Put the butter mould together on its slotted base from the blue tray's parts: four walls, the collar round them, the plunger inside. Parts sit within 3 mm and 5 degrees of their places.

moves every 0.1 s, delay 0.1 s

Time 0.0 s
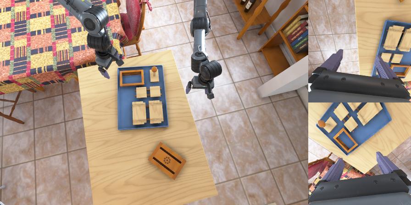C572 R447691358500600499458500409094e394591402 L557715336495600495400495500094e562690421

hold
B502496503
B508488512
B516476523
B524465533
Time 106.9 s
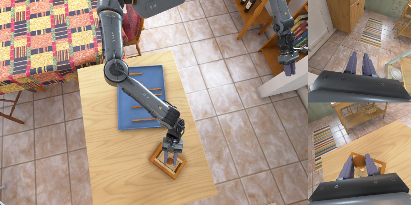C572 R519726243491561421401500511034e462654332 L707732369535553422409500459020e647654476

R500504500
R500510500
R501515500499500500500
R501517500
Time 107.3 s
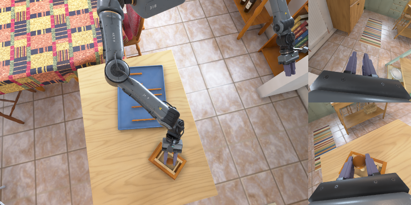C572 R519730243491560421401500511034e463656333 L707732369535553422409500459020e647654476

R500518500
R500518500
R500516501
R500513501
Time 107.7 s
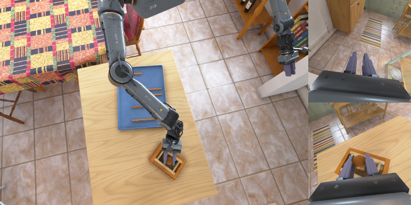C572 R519737243491560421401500511034e465660334 L707732369535553422409500459020e647654476

R500510500
R500507500
R500504500
hold
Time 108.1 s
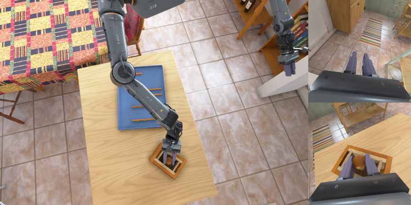C572 R519741243491560421401500511034e467661335 L707732369535553422409500459020e647654476

R500500500
hold
R500500500500500500517
hold
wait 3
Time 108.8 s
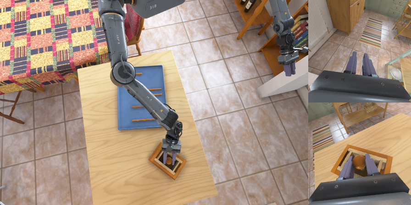C572 R519741243491560420401500511041e467662335 L707732369535553422409500459020e647654476

hold
hold
hold
R500490502
R500480505
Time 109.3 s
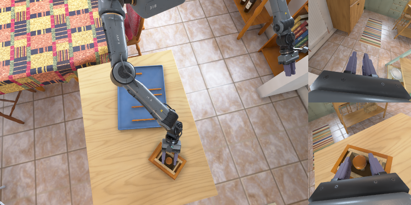C572 R519740244491560421401500511051e466661334 L707732369535553422409500459020e647654476

R500472508e489482494
R502469513e488483495
R503469521e485486496
R503473529e484491497
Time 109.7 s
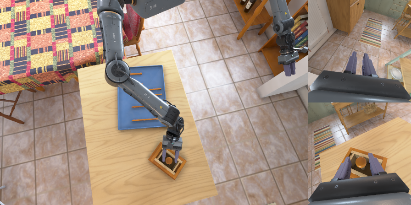C572 R520728248491560420401500511051e459654332 L707731369535553422409500459020e647654476

R503477529
R503482525
R502487519
R501491514
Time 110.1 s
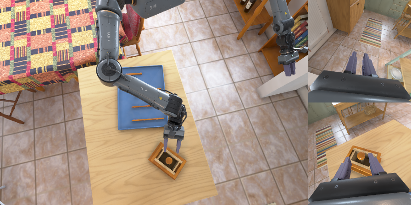C572 R521718260492560420401500511051e455652332 L707732369534553422409500459020e647654476

R501495507
hold
R500500500
hold
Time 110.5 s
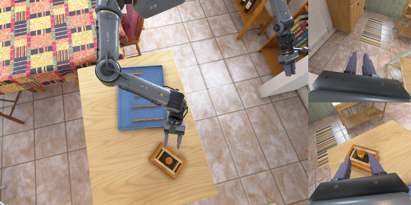C572 R522716263491560420401500511051e455652332 L707732369535553422409500459020e647654476

hold
hold
hold
hold
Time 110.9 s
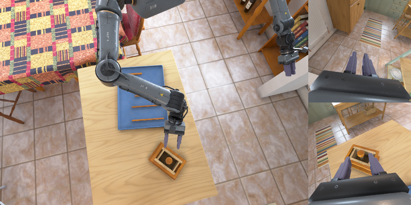C572 R521716263491560420401500511051e455653332 L707732369535553422409500459020e647654476

hold
hold
hold
